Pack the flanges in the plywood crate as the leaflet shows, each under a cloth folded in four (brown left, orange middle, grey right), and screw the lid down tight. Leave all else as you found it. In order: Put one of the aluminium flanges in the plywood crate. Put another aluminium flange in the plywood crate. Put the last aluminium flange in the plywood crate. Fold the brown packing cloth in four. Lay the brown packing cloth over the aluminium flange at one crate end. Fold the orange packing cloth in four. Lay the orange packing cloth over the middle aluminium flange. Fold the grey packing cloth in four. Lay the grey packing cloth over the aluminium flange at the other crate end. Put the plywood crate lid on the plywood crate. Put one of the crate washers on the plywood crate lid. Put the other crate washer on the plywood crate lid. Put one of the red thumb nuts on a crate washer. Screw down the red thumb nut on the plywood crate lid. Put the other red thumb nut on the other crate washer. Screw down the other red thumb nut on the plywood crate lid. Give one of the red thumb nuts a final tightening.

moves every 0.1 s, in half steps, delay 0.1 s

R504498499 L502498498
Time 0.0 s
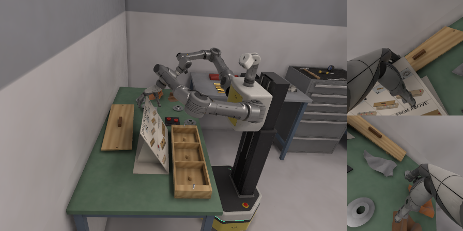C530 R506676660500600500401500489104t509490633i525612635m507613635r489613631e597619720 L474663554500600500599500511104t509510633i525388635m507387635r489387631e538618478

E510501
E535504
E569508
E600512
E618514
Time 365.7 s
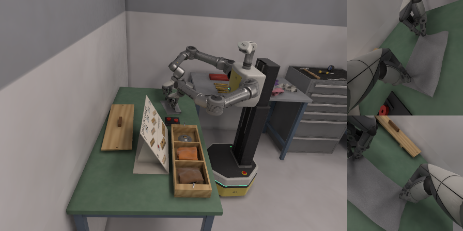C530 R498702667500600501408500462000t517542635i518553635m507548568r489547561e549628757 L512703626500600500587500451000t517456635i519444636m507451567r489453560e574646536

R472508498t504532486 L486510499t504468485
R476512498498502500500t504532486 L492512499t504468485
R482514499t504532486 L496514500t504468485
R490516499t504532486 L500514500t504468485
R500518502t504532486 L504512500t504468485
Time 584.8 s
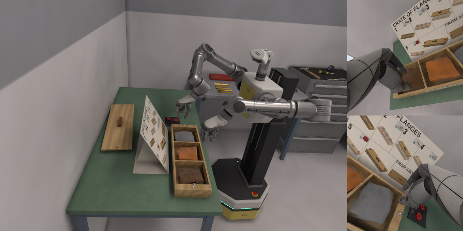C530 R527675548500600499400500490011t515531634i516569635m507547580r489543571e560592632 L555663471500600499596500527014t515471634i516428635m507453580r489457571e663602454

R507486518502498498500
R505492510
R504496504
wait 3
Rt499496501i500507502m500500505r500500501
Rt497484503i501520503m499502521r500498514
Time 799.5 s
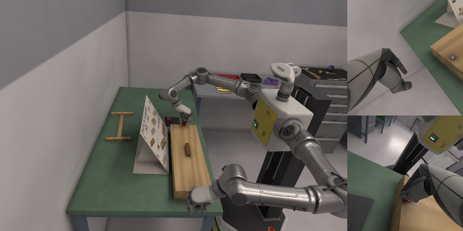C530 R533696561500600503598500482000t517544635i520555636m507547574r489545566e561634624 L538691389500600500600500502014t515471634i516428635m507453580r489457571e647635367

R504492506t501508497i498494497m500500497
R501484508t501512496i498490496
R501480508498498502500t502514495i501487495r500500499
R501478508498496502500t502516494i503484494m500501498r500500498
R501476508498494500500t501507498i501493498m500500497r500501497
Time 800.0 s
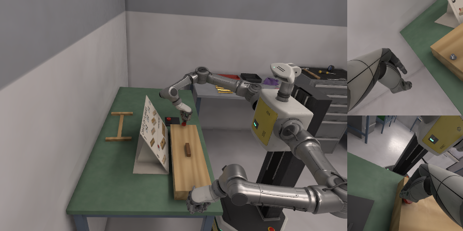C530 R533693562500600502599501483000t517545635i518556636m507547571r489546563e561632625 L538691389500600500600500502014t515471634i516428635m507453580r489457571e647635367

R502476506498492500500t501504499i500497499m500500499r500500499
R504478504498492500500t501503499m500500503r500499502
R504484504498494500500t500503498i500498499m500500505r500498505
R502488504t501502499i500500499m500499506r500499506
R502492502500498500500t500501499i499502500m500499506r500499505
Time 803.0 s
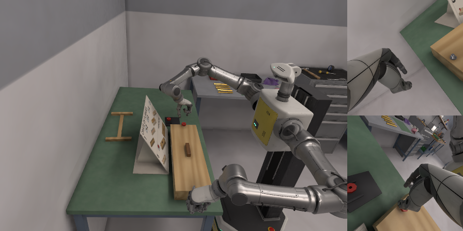C530 R530684567500600500583500556025t514522634i517580635m507547580r489544571e560611612 L538691389500600500600500502014t515471634i516428635m507453580r489457571e647635367

R496494508500466500500e504464474
R495494510500466502500e503472480
R495496512500466502500e505478488
R493496512500466500500e505474484
R493498514500466500500e505476484
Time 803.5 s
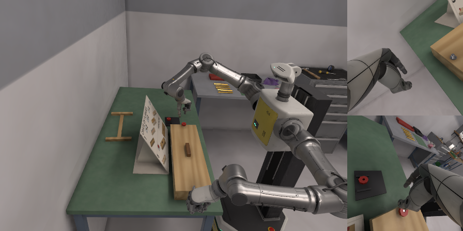C530 R528684569500600499561500579024t514523634i517579636m507547580r489544571e562603608 L538690389500600500600500502014t515471634i516428635m507453580r489457571e647635367

R493500512500466500500
R493500514500466502500
R493500514500466502500
R493500514500466500500
R493500514502466500500
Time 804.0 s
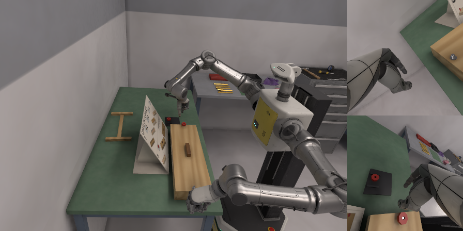C530 R525684572500600499532501595024t514523634i517579636m507547580r489544571e564599609 L538691389500600500600500502014t515471634i516428635m507453580r489457571e647635367

R493500514502466502500
R493500512500466502500
R493500514500466500500
R493500514500466500500
R493500514500466500500
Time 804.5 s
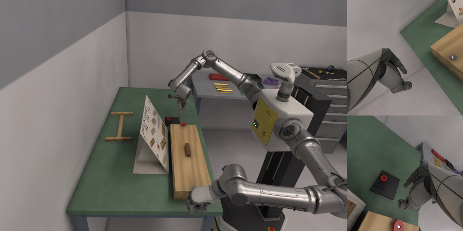C530 R523684575500600500500500600024t514523634i517579636m507547580r489544571e566598613 L538691389500600500600500502014t515471634i516428635m507453580r489457571e647635367

R493500514500466502500e511490513
R493502514500466502500e511496519
R493502514500466500500e508506527
R491504515500466500500
R491506515500466502500
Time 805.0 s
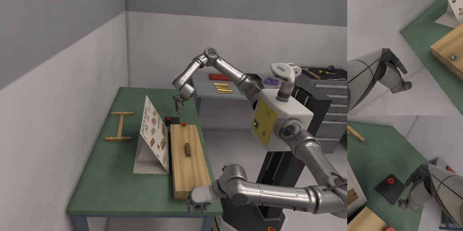C530 R520685578500600500469500595024t514523634i517579636m507547580r489544571e570597619 L538690389500600500600500502014t515471634i516428635m507453580r489457571e647635367

R491506515500466502500
R491504515500466500500
R491504515500466500500
R491504515498466502500
R493504516498466502500
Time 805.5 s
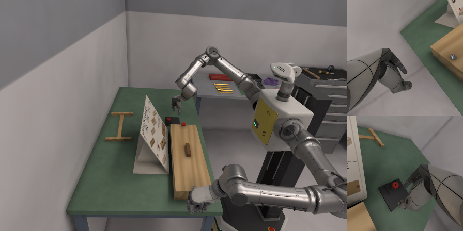C530 R517687582500600500440500580024t514523634i517579636m507547580r489544571e574597627 L538691389500600500600500502014t515471634i516428635m507453580r489457571e647635367

R493504516500466500500
R491504515500466500500
R491504515500466502500
R491506515498466502500
R491506515498466500500e520506527
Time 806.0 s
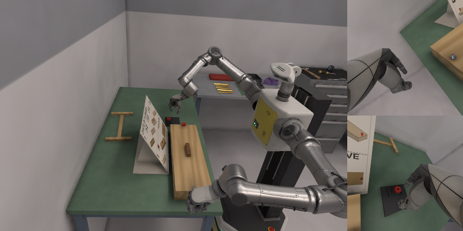C530 R515689585500600500417500556024t514523634i517579636m507547580r489544571e580599636 L538691389500600500600500502014t515471634i516428635m507453580r489457571e647635367

R491508515500466500500
R489510513500466502500
R489516513498466502500
R489522513498466502500
R489524513500466502500
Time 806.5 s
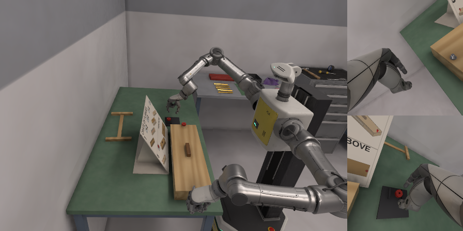C530 R511693588500600500404500527024t514523634i517579636m507547580r489544571e585602643 L538691389500600500600500502014t515471634i516428635m507453580r489457571e647635367

R489524513500466500500
R489524513498466500500
R491526513498466500500
R491524511498466500500
R489524511498468500500
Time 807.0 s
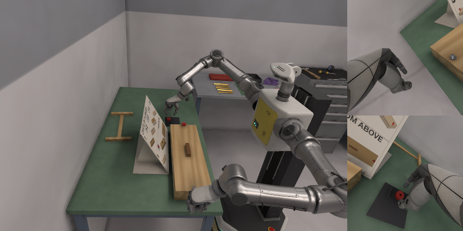C530 R508700591500600501400500495024t514523634i517579636m507547580r489544571e587608648 L538690389500600500600500502014t515471634i516428635m507453580r489457571e647635367

R491520509498474502500e498514504
R494514508498480502500
R498506506498488500500
hold
R502500500
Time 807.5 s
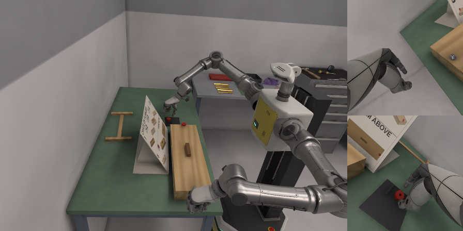C530 R506703593500600500402500479024t514523634i517579636m507547580r489544571e588610649 L538690389500600500600500502014t515471634i516428635m507453580r489457571e647635367

hold
hold
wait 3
R502502502
R502504502
R502508500
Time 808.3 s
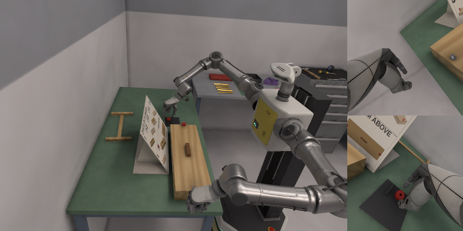C530 R506704593500600500402500479024t514523634i517579635m507547580r489544571e587610649 L538691389500600500600500502014t515471634i516428635m507453580r489457571e647635367

R502508500
R502510500
R502510502
R502510502
R502510500
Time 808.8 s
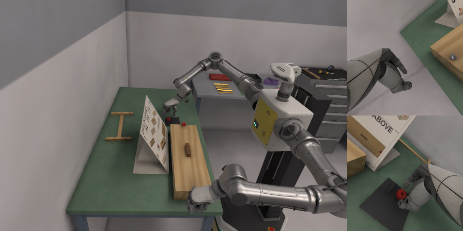C530 R506707593500600500402500479024t514523634i517579635m507547580r489544571e586611649 L538691389500600500600500502014t515471634i516428635m507453580r489457571e647635367

R500510500502500502500
R500510500
R502508502
R502506502
R502504502
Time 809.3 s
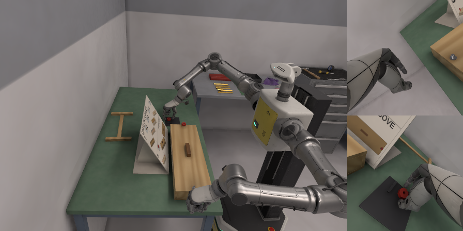C530 R506709593500600500402500479024t514523634i517579635m507547580r489544571e585612648 L538691389500600500600500502014t515471634i516428635m507453580r489457571e647635367

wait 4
R502498500
hold
hold
R502498500i500498500
Rt501503501i500495500
hold
Rt501504500i500495500
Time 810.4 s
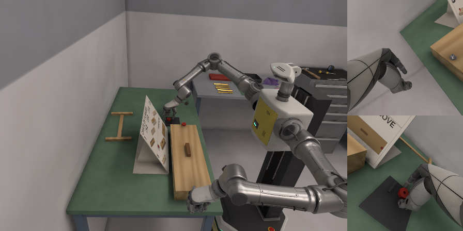C530 R506710593499600500402500479020t514525634i517575636m507547580r489544571e585613648 L538691389500600500600500502014t515471634i516428635m507453580r489457571e647635367

Rt501505500i500495500
Rt501505500i500495500
Rt501504500i500495500
Ri500496499
Rt501508498i501491497m500500498r500500498
Rt501513496i502486495m500500496r500500497
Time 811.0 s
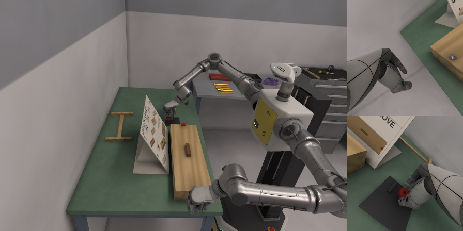C530 R506710593499600500402500479014t515528635i517571636m507547580r489544571e585613648 L538691389500600500600500502014t515471634i516428635m507453580r489457571e647635367

Rt501515496r500500497
Rt501516496i501486496m500500497r500500497
Rt501515496m500500497r500500497
Rt501515496m500500497r500500497
Rt501515496i502486496m500500497r500500497
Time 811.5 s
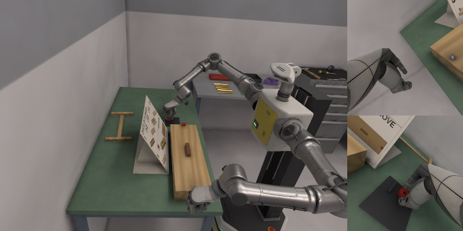C530 R506710593499600500402500479013t515529634i516570635m507547574r489544566e585613648 L538691389500600500600500502014t515471634i516428635m507453580r489457571e647635367

Rt501514496m500500497r500501497
Rt501514496m500500497r500501497
Rt500514496m500500497r500501497
Rt500514496m500501497
Rt500514496r500501498
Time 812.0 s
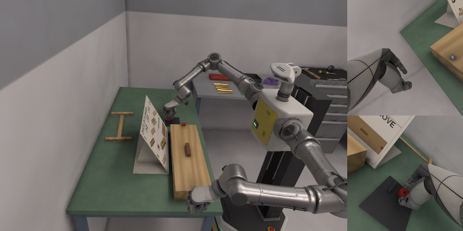C530 R506710593499600500402500479013t515529634i516570635m507547570r489545562e585613648 L538691389500600500600500502014t515471634i516428635m507453580r489457571e647635367

Rt500514496
R502496500t500514497m500501499r500502499e502510500 Le496514500
R502486500t500514497e506506502
R504472500t500514497e508496502
R506456498498502500500t500515496e510484503
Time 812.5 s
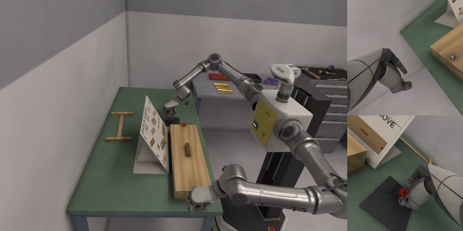C530 R506708593499600500402499479014t515529634i516570635m507549568r489547560e587613649 L538691389500600500600500502014t515471634i516428635m507453580r489457571e647636368

R510448493498502498500t500515496
R515444483500502498500t500515496
R524446475t500515496
R528448470500502500500t500515496
R532450466500504500500t500514496
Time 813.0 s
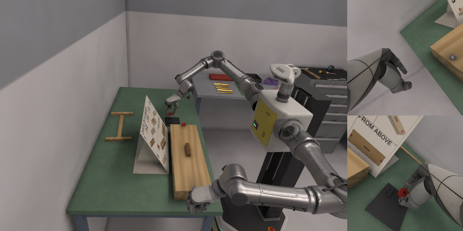C530 R510694589500600500402500481014t515529634i516570635m507549568r489547560e591607650 L538691389500600500600500502014t515471634i516428635m507453580r489457571e647636368

R532452464t500514496
R532456462t500514496
R529462456t499514496
R525470449t499514496e486476475
R522482443500496500500t499514496e478478469
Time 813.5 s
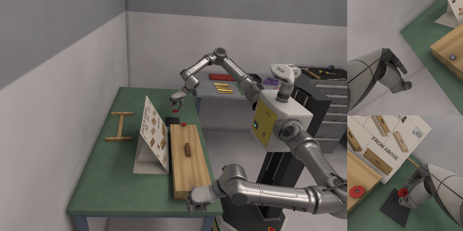C530 R517683578500600500401500483014t515529634i516570635m507549568r489547560e591601647 L538690389500600500600500502014t515471634i516428635m507453580r489457571e647636368

R520490437500494500500t499514496e470484464
R518494437500494498500t499514496e466486460
R516496437500494498500t499514496
R516496435498494500500t499514497
R518496435498494500500t499514497
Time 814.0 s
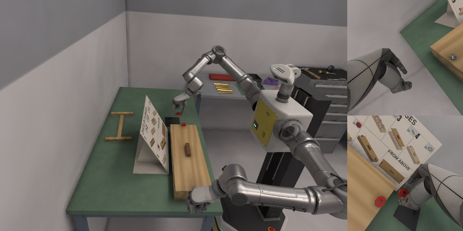C530 R522681560500600500402500478014t515529634i516570635m507549568r489547560e583597637 L538691389500600500600500502014t515471634i516428635m507453580r489457571e647636368

R518496437500494500500t499514497
R516494435500492502500t499515496
R516494435t499515496e471486448
R518496437498494500500t499515496e473486448
R518496437498492500500t499515496
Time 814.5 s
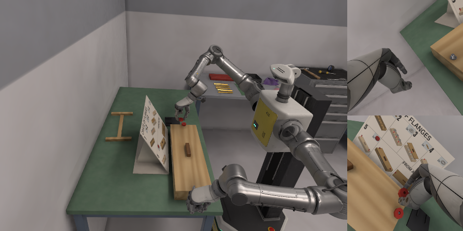C530 R526680542500600500404500473014t515529634i516570635m507549568r489547560e576593624 L538691389500600500600500502014t515471634i516428635m507453580r489457571e647636368

R518496437500494500500t499515496
R516496437500494500500t498515496
R516494435498494500500t498515496
R518494435498494500500t498515496
R518496437500494500500t498515496e482492439
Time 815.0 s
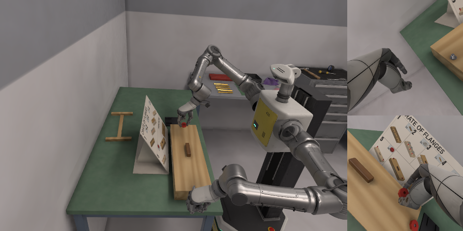C530 R530679524500600500406500467014t515529634i516570635m507549568r489547560e569592610 L538691389500600500600500502014t515471634i516428635m507453580r489457571e647636368

R516494437500494502500t498515496
R516494437498494502500t498515496
R518496437498492500500t498515496
R516496437500492500500t498515496
R514496435500494500500t498515496
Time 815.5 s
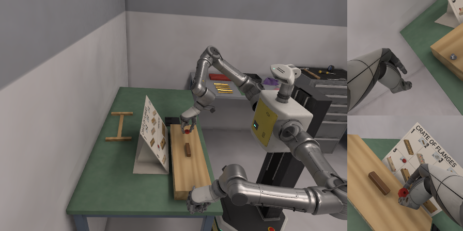C530 R534679507500600500408500461014t515529634i516570635m507549568r489547560e565591594 L538691389500600500600500502014t515471634i516428635m507453580r489457571e647636368

R514496435498494500500t498515496
R512498437498492502500t498515496e492504441
R510498436498492502500t498515496
R508498434498492500500t498515496i503486496
R506500434498492500500t498515496
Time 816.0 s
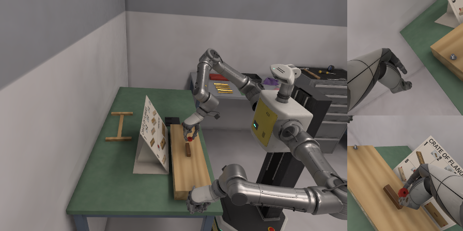C530 R536678488500600500411500455014t515529634i516570635m507549568r489547560e563592578 L538691389500600500600500502014t515471634i516428635m507453580r489457571e647636368

R506502436500492502500t497515496
R506500436500492502500t497514496
R506498434498492500500t497514496
R506500434498490500500t497515496i501486496
R506500436498490502500t497514496
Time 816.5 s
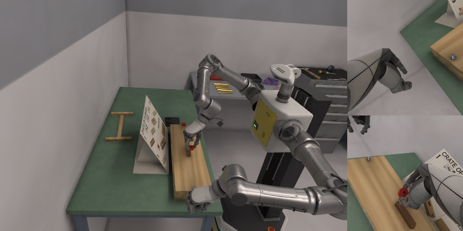C530 R537679470501600500414501448014t515529634i518570635m507549568r489547560e562597563 L538691389500600500600500502014t515471634i516428635m507453580r489457571e647636368

R508500436498492502500t497514496
R508500436498492500500t497514496e506520440
R506500434498492500500t497514496e506524440
R506500434498492502500t497514496
R506500436498492502500t497514496
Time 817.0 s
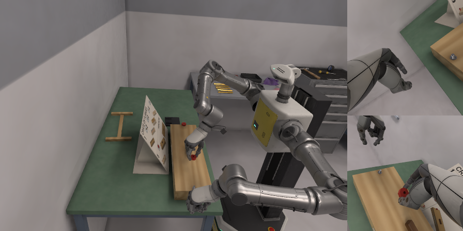C530 R538679451501600500419501442014t515529634i517570635m507549567r489547560e563602548 L538691389500600500600500502014t515471634i516428635m507453580r489457571e647636368

R506500436498492502500t497514496
R506500436498492502500t497514496
R506502436498492500500t497514496
R508506438498492500500t497514496
R507518446498492502500t497514496
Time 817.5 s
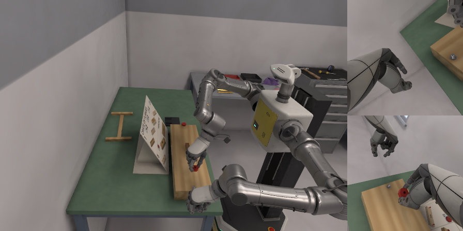C530 R539680433501600500424501436014t515529634i517570635m507549567r489547560e566611534 L538691389500600500600500502014t515471634i516428635m507453580r489457571e647636368

R507524456498494502500t497514496
R504524470t497514496
R503518484498498502500t497514496
R502508494t497514496
Rt497514496
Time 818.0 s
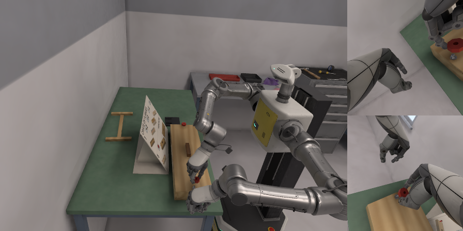C530 R540686424500600500426500432014t515529634i517570635m507549567r489547560e568617527 L538691389500600500600500502014t515471634i516428635m507453580r489457571e647636368

Rt497514496
Rt497514496
Rt497514496
Rt497514496
Rt497514496
Rt496514496
Rt496514496
Rt496514496
R502498504t496514496
Rt496514496
Rt496514496
Rt496514496
Rt496514496
Rt496514496
Rt496514496
R502500502t496514496
R502502502t496514496i502485496
R502504502t496514496
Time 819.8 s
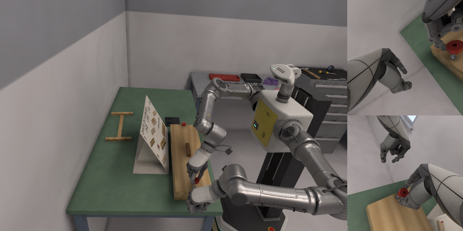C530 R540686424500600500426500433014t515529634i517570635m507549567r489547560e568617527 L538691389500600500600500502014t515471634i516428635m507453580r489457571e647636368

R500506502t496514496
R500506502t496515496
R500506504t496515496
R502506504t496515496
R502506502t496515496
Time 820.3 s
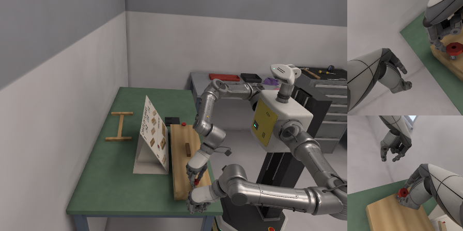C530 R539688424500600500426500433014t515529634i517569635m507549567r489547560e568618526 L538691389500600500600500502014t515471634i516428635m507453580r489457571e647636368

R500506502t496515496
R500506502t496515496
R502504502t496515496
Rt496515496
Rt496515496
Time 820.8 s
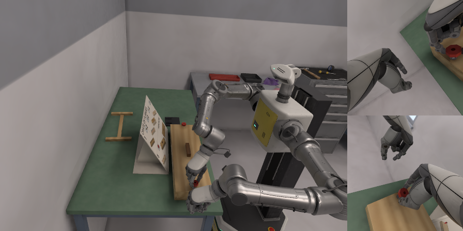C530 R539690423500600500426500433014t515529634i517569635m507549567r489547560e568620526 L538691389500600500600500502014t515471634i516428635m507453580r489457571e647636368

Rt496515496
Rt496515496
Rt496515496
Rt496515496
Rt496515496
Rt495515496
Rt495515496
R502500502t495515496
R500502502t495515496
R500504502t495515496
R502504504t495515496
R504504504t495515496
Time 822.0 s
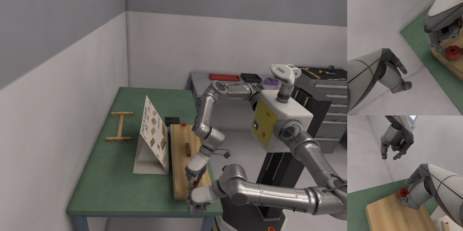C530 R539692423500600500426500433014t515529634i517569635m507549567r489547560e568620526 L538691389500600500600500502014t515471634i516428635m507453580r489457571e647636368

R502502502t495515496
R502502502t495514496
R502502502t495514496
R502502502t495515496
R502502502t495515496
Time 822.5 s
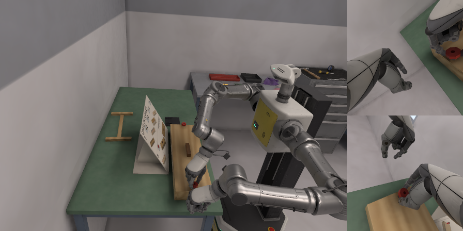C530 R539693423500600500426500433014t515529634i517569635m507549567r489547560e568621526 L538691389500600500600500502014t515471634i516428635m507453580r489457571e647636368

R504502504t495515496
R504502504t495515496
R502500502t495515496
R502500502t495514496
R502500502t495514496
